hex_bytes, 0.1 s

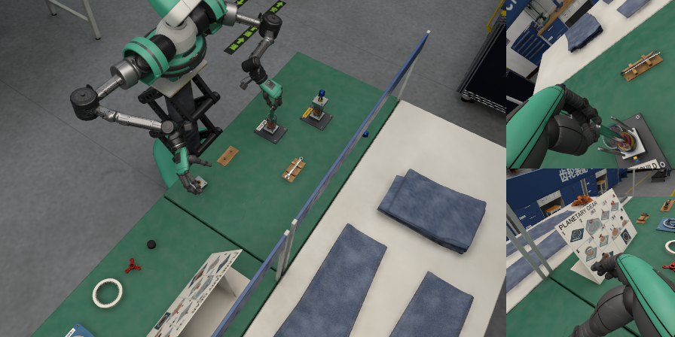R -162 1303 808, 72 67 -18, -26 2 -97, 96, tips 15 -12 123, 21 106 124, 4 106 125, -13 107 122, -28 104 102. L 108 1398 1245, 8 100 -1, -87 7 48, 0, tips 14 -40 123, 25 -57 126, 6 -49 122, -10 -43 56, -22 -42 51. Base. Camera 1574, 1 84 55, 100 -2 0

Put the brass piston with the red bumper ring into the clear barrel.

7FF7FE7FC800800800000800800800800800800800800800800800800800800800800804804800800800FFF800800800800800800800800800800800800800800800800800800
